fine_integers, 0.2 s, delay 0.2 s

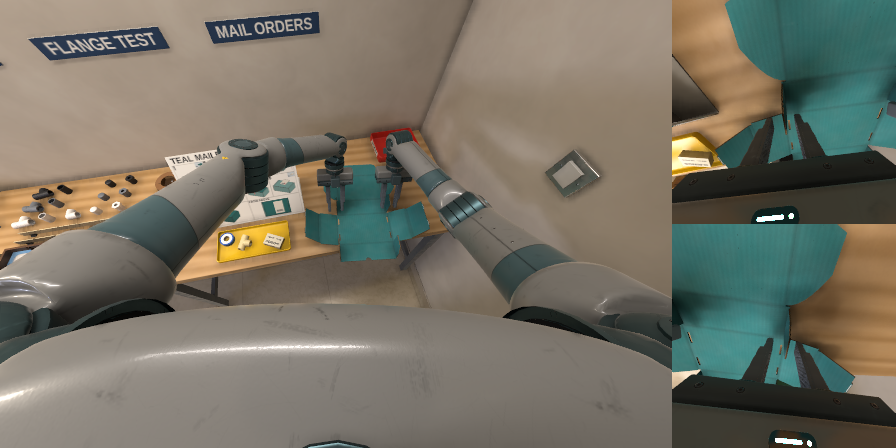R 614 -205 49, -34 -3 -94, 8 -100 0, 40. L 596 10 48, -36 -3 -93, 9 -100 0, 39. Base. Head 1 63. Camera 121 0 831, 45 1 -89, 2 -100 0
61412,-20509,4923,30757,1214,-5360,4008,59614,1020,4810,30700,1404,-5705,3886,0,0,0,189,10952

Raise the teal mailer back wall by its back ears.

61923,-20496,5211,30671,1138,-6009,3281,60250,420,5177,30602,1099,-6076,2767,2,-2,1,191,10949
